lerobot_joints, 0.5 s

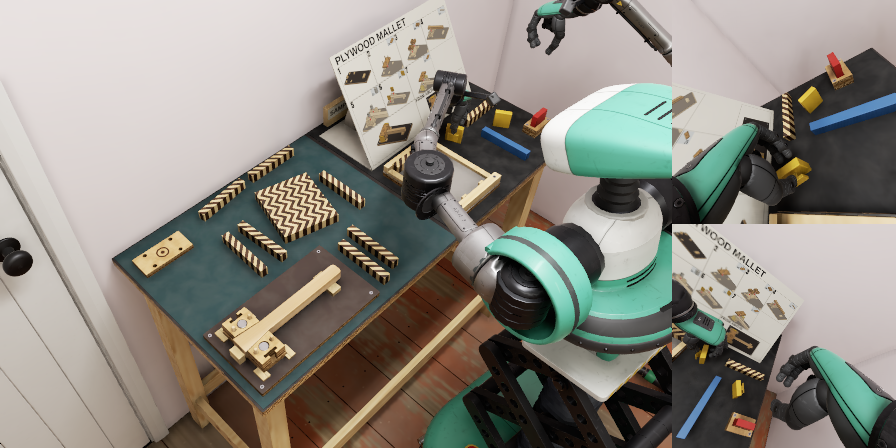R joints 94 73 -47 103 -102 92 -154, 521 -366 257, 0 0 -100, 100 -1 0, 25, tips 15 27 124, 23 67 125, 7 67 126, -10 40 66, -22 40 59. L joints 102 -5 -90 53 93 -53 -6, 595 -191 54, 1 1 -100, -47 88 1, 24, tips 15 -27 124, 24 -67 126, 6 -66 125, -10 -40 66, -22 -39 60. Torso joints 183. Base. Camera -228 837 1116, 52 -40 -75, -61 -79 0
{"right_j1.pos": 94.3, "right_j2.pos": 73.3, "right_j3.pos": -47.2, "right_j4.pos": 103.4, "right_j5.pos": -101.6, "right_j6.pos": 92.3, "right_j7.pos": -154.2, "right_grip.pos": 26, "right_thumb_x.pos": 15.1, "right_thumb_y.pos": 26.6, "right_thumb_z.pos": 123.8, "right_index_x.pos": 23.4, "right_index_y.pos": 66.9, "right_index_z.pos": 125.1, "right_middle_x.pos": 6.5, "right_middle_y.pos": 67.1, "right_middle_z.pos": 125.7, "right_ring_x.pos": -9.8, "right_ring_y.pos": 40.3, "right_ring_z.pos": 65.8, "right_little_x.pos": -21.7, "right_little_y.pos": 39.5, "right_little_z.pos": 59.5, "left_j1.pos": 101.5, "left_j2.pos": -5.0, "left_j3.pos": -90.4, "left_j4.pos": 52.5, "left_j5.pos": 92.7, "left_j6.pos": -53.1, "left_j7.pos": -5.8, "left_grip.pos": 25, "left_thumb_x.pos": 14.8, "left_thumb_y.pos": -27.2, "left_thumb_z.pos": 123.9, "left_index_x.pos": 23.6, "left_index_y.pos": -66.7, "left_index_z.pos": 125.9, "left_middle_x.pos": 6.2, "left_middle_y.pos": -66.4, "left_middle_z.pos": 124.9, "left_ring_x.pos": -10.0, "left_ring_y.pos": -40.3, "left_ring_z.pos": 66.5, "left_little_x.pos": -21.5, "left_little_y.pos": -39.0, "left_little_z.pos": 60.0, "t1.pos": 183.4, "forward.pos": 0.0, "left.pos": 0.0, "turn_left.pos": 0.0}

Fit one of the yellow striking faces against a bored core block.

{"right_j1.pos": 94.3, "right_j2.pos": 73.3, "right_j3.pos": -47.2, "right_j4.pos": 103.4, "right_j5.pos": -101.6, "right_j6.pos": 92.3, "right_j7.pos": -154.2, "right_grip.pos": 26, "right_thumb_x.pos": 15.2, "right_thumb_y.pos": 26.4, "right_thumb_z.pos": 123.9, "right_index_x.pos": 23.4, "right_index_y.pos": 67.1, "right_index_z.pos": 125.2, "right_middle_x.pos": 6.5, "right_middle_y.pos": 67.1, "right_middle_z.pos": 125.7, "right_ring_x.pos": -9.7, "right_ring_y.pos": 40.4, "right_ring_z.pos": 66.3, "right_little_x.pos": -21.5, "right_little_y.pos": 39.5, "right_little_z.pos": 59.5, "left_j1.pos": 101.2, "left_j2.pos": -5.1, "left_j3.pos": -90.5, "left_j4.pos": 52.2, "left_j5.pos": 92.5, "left_j6.pos": -52.9, "left_j7.pos": -5.9, "left_grip.pos": 17, "left_thumb_x.pos": 14.8, "left_thumb_y.pos": -31.0, "left_thumb_z.pos": 123.9, "left_index_x.pos": 23.5, "left_index_y.pos": -59.6, "left_index_z.pos": 124.9, "left_middle_x.pos": 6.1, "left_middle_y.pos": -62.4, "left_middle_z.pos": 124.9, "left_ring_x.pos": -10.1, "left_ring_y.pos": -40.5, "left_ring_z.pos": 66.0, "left_little_x.pos": -21.3, "left_little_y.pos": -39.0, "left_little_z.pos": 60.1, "t1.pos": 183.4, "forward.pos": 0.0, "left.pos": 0.0, "turn_left.pos": 0.0}
